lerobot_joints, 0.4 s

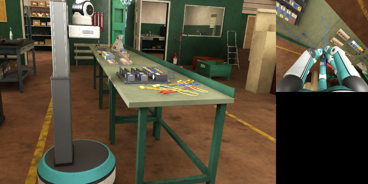R joints -45 11 84 4 72 -29, 455 414 1452, 11 19 -97, 29 93 22, 10, tips 0 -7 147, 11 -1 145, 6 15 150, -7 15 150, -11 -2 147. Torso joints 893. Base. Camera -3 -1737 1259, 26 93 -26, 97 -26 4
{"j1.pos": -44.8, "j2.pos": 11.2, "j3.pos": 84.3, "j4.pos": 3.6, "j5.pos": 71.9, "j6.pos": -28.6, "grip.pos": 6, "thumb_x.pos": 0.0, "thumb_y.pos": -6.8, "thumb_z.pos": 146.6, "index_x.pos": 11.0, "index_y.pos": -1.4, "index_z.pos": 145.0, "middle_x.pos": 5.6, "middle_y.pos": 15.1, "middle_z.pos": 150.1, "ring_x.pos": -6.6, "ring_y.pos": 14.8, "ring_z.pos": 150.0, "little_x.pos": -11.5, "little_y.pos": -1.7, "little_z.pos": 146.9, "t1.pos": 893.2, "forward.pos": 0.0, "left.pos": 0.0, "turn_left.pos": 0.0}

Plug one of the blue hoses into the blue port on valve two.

{"j1.pos": -43.5, "j2.pos": 13.6, "j3.pos": 93.9, "j4.pos": 4.5, "j5.pos": 61.2, "j6.pos": -34.3, "grip.pos": 0, "thumb_x.pos": 0.0, "thumb_y.pos": 11.6, "thumb_z.pos": 133.9, "index_x.pos": 7.2, "index_y.pos": -2.6, "index_z.pos": 143.5, "middle_x.pos": -2.8, "middle_y.pos": 0.6, "middle_z.pos": 141.6, "ring_x.pos": 3.1, "ring_y.pos": 1.1, "ring_z.pos": 141.6, "little_x.pos": -7.0, "little_y.pos": -3.4, "little_z.pos": 145.2, "t1.pos": 893.2, "forward.pos": 0.0, "left.pos": 0.0, "turn_left.pos": 0.0}
